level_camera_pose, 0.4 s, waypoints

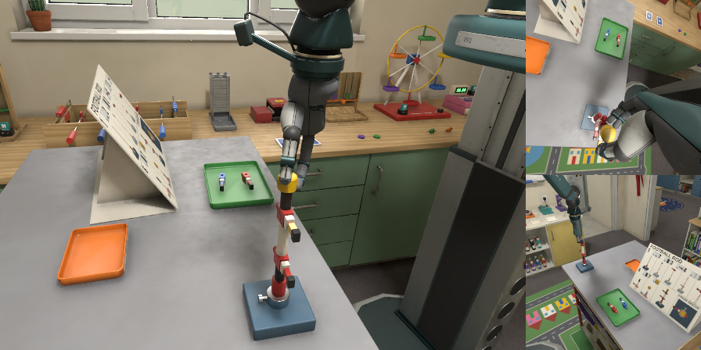R 45 228 422, -18 80 -58, 24 60 76, 38, tips 15 20 125, 24 73 126, 6 73 125. Base. Camera 1282, 2 47 88, 100 -4 0
R511557355482580442524560576038t500500500i500500500m500500500 B500500500

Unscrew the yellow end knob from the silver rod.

R511557355460580455553560560026t500507500i500494500m500495500
